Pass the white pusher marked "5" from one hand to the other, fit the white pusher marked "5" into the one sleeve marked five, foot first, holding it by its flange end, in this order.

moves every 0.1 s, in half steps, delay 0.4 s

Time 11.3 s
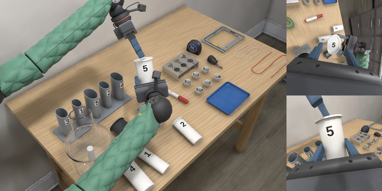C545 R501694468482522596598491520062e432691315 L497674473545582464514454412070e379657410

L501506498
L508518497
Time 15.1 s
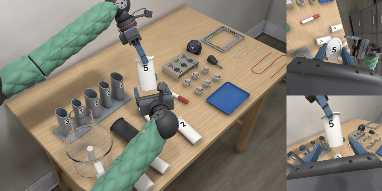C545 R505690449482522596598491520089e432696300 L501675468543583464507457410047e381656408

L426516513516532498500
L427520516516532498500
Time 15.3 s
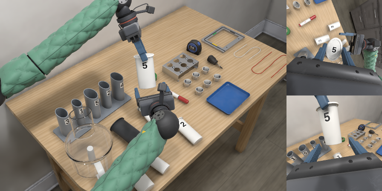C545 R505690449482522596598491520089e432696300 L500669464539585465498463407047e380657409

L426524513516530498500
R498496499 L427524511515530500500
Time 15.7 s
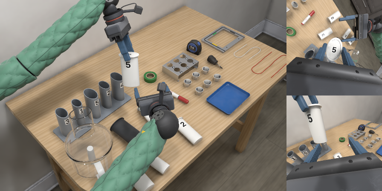C545 R505690449482522596598491520089e432696300 L486670465533589467476475406047e371664412

L421526500514530498500e431524526
L421522495514530498500e419520538
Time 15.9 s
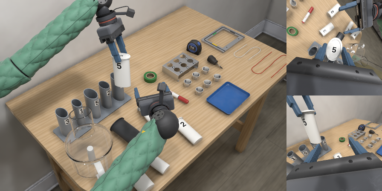C545 R505690449482522596598491520089e432696300 L476673467529591470463482409047e362670414

L427518487514528498500e412512550
L436510482512524499500e417504553
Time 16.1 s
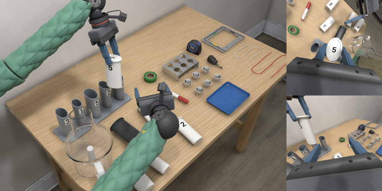C545 R505690449482522596598491520089e432696300 L470676468527592472455486412047e359671415

L455502482507516499500e443496540
L473498486504508500500e468490532
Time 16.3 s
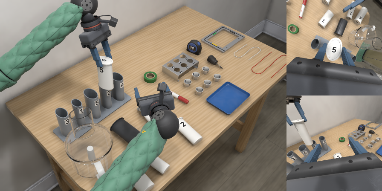C545 R505690449482522596598491520089e432695300 L460679467524594475443493418047e345677420

L487500490502504501500e482488525
R499498497 L496504494500502500500e493486521
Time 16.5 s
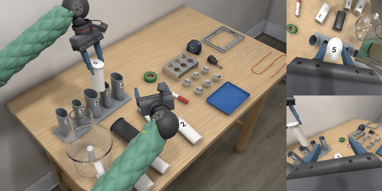C545 R505690449482522596598491520089e432695300 L454681466523595478437497423047e339678422

L499504497e495486522
L498502499e497484523
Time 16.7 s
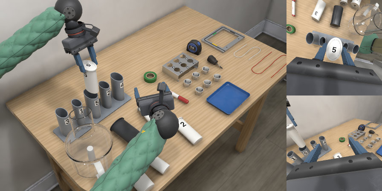C545 R505690449482522596598491520089e433696300 L449682465522595480432500427047e332678426

Le502486516
hold
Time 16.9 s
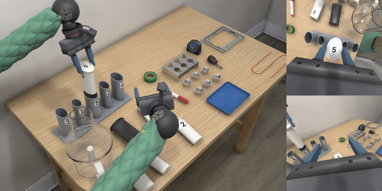C545 R505690449482522596598491520089e433695300 L448682463521596480430500428047e327677430

hold
hold
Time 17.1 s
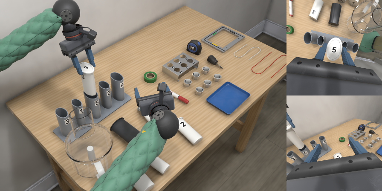C545 R505690449482522596598491520089e433695300 L448683463521596480430500428047e327677431

hold
hold
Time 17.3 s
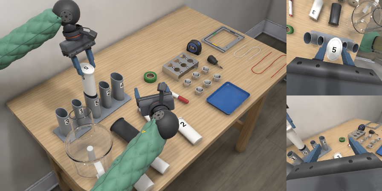C545 R505690448482522596598491520089e432695300 L448684463521596480430500429047e326676433

hold
R495496502
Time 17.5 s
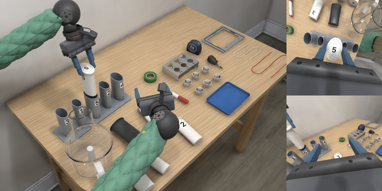C545 R505690448482522596598491520089e432695300 L448683463521596480430500428047e325676433

hold
R495496502
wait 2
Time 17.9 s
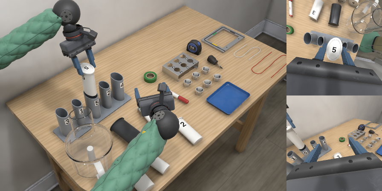C545 R505690448482522596598491520089e432695300 L448683463521596480430500428047e325676433

L495502502500500500506
L495506502
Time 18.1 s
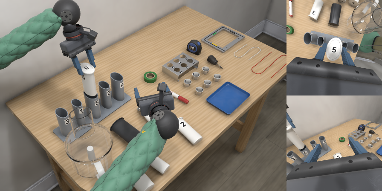C545 R505690449482522596598491520089e432695300 L448683463521596480430500428047e325676433

L494510499501500498500
L494508499
L493508501
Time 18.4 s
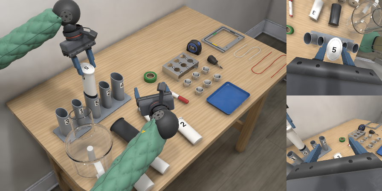C545 R505690449482522596598491520089e432695300 L448683463521596480430500428047e325676433

L495508502
L495512502
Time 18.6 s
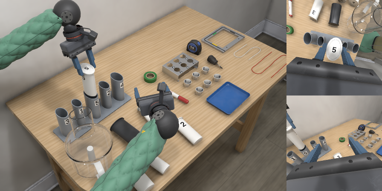C545 R505690449482522596598491520089e432695300 L448685463521596480430500428047e325676432

L495516502
L496526500
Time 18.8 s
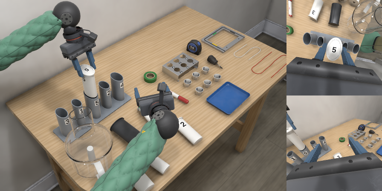C545 R505690449482522596598491520089e432695300 L448686463522596480430501429047e324676432

L496538500
L496550500
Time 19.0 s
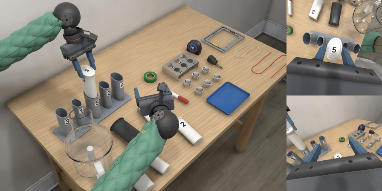C545 R505690449482522596598491520089e432695300 L448687463521596480430501429047e324677432

L496556500
L498560499
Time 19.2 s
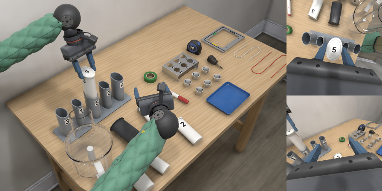C545 R505690449482522596598491520089e432695300 L448688463521596480430501429047e324677431

R498498499 L499558497
L499550497e503502497
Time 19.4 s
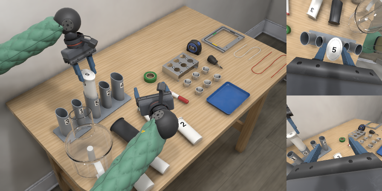C545 R504690449482522596598491520089e432695300 L448694463521596480430501428047e323679430

L498542499
L497532501
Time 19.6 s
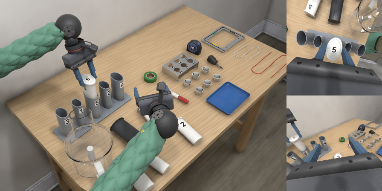C545 R504690449482522596598491520089e432695300 L448699464522596480430501429047e322680429

L496524498
L496516498
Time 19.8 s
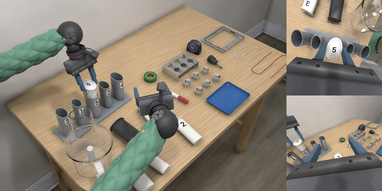C545 R504690449482522596598491520089e432695300 L448706463521596480430501429047e321681427

R498496499 L498512499
R499496497 L498506499
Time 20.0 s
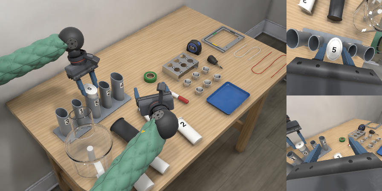C545 R504690449482522596598491520089e432696300 L448712463521596480430501429047e320682426

L498502499500500500506
hold
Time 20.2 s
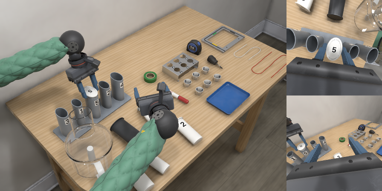C545 R504690449482522596598491520089e432695300 L448714463521596480430501429047e320682426

hold
hold
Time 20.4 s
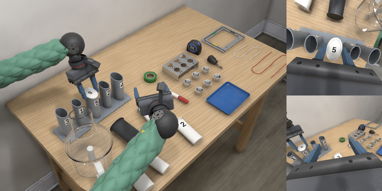C545 R504690449482522596598491520089e432695300 L448715463521596480430501428047e320682426

hold
hold
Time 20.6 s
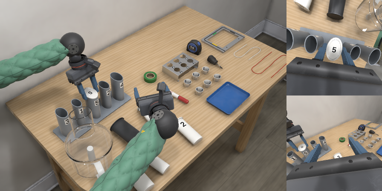C545 R504690449482522596598491520089e433695300 L448715463522596480430501428047e320682426

L496502498500500500516
hold
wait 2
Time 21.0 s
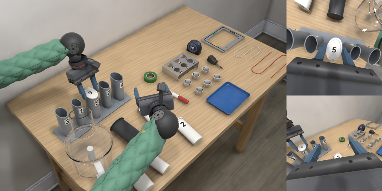C545 R504690449482522596598491520089e433695300 L448715463522596480430501428047e320682426

L500476496
L503442493
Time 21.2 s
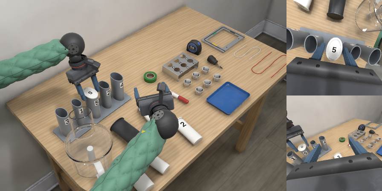C545 R505690449482522596598491520089e433695300 L448716463521596480430501428063e320683426

L517420481
L534418463
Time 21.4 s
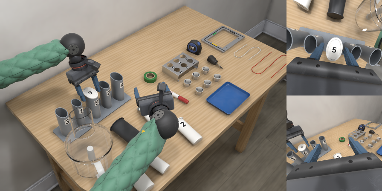C545 R505690449482522596598491520089e433695300 L448716463521596480430501428063e320683426

L540436454
L530468463e540488498
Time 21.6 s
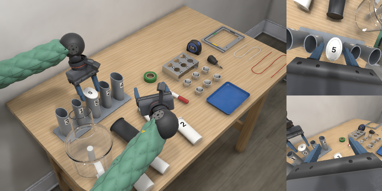C545 R505690449482522596598491520089e433696300 L448715463521596480430501428063e320682426

L516488479e525490502
L506494492
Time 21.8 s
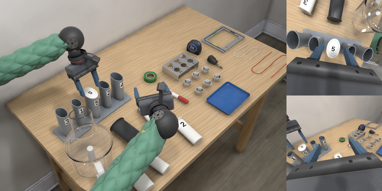C545 R504690449482522596598491520089e432695300 L449707462522596480430501428063e322681426

R496496500
R496496500
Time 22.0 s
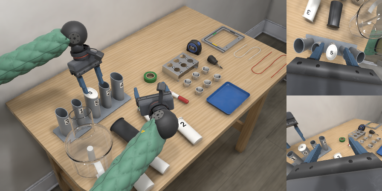C545 R504690449482522596598491520089e432695300 L455699456521596480430501428063e328680426

hold
L498498499
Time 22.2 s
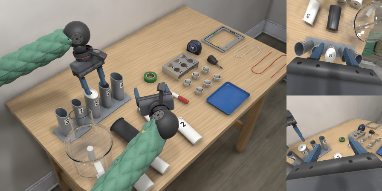C545 R505690449482522596598491520089e433696300 L456698454521596480430501428063e329680426

hold
hold
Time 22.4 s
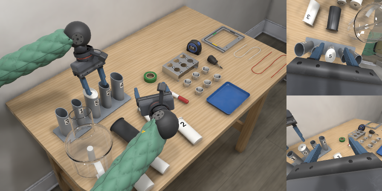C545 R504690449482522596598491520089e432696300 L456698454521596480430501428063e329680426

hold
R498496499
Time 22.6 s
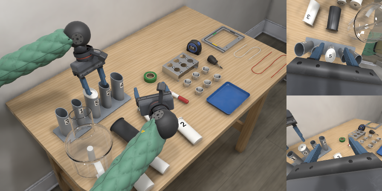C545 R504690449482522596598491520089e432696300 L456698454521596480430501428063e329680426

hold
hold
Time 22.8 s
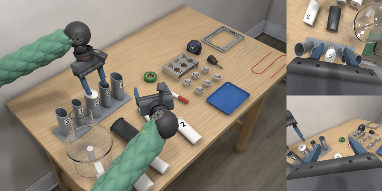C545 R504690449482522596598491520089e432696300 L456698454521596480430501428063e329680426

hold
hold
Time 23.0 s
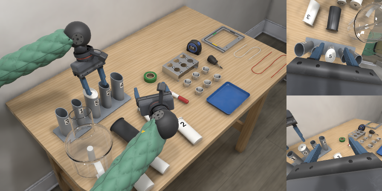C545 R505690449482522596598491520089e433696300 L456698454521596480430501428063e329680426

hold
hold
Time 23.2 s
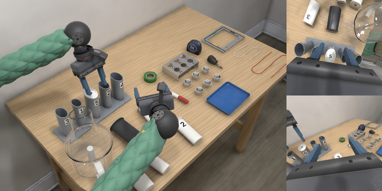C545 R505690449482522596598491520089e433695300 L456698454521596480430501428063e329680426

done
